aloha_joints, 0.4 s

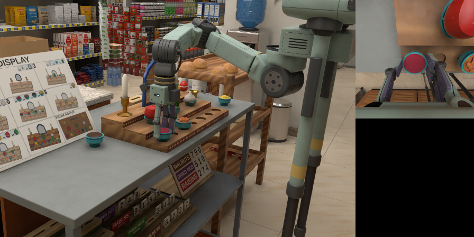R joints 15 108 -85 120 -72 85 105, 501 303 58, 0 0 -100, 0 -100 0, 53. Torso joints 611. Base. Camera -90 1286 475, 46 -83 -31, -87 -50 5
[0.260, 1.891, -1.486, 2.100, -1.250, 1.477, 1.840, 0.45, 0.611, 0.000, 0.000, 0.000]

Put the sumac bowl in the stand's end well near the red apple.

[0.260, 1.889, -1.490, 2.101, -1.254, 1.474, 1.841, 0.41, 0.611, 0.000, 0.000, 0.000]
